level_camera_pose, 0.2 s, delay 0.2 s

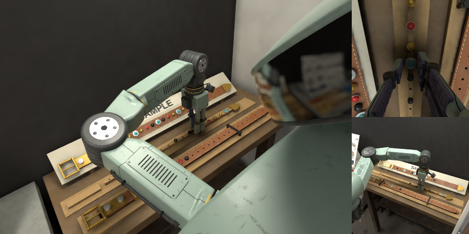R 28 553 675, 0 100 0, 60 0 -80, 26. Base. Camera 576, -5 60 80, 100 8 0
R507638419500600500560500420026 B500500500

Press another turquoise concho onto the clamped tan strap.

R507638419500600500560500420000
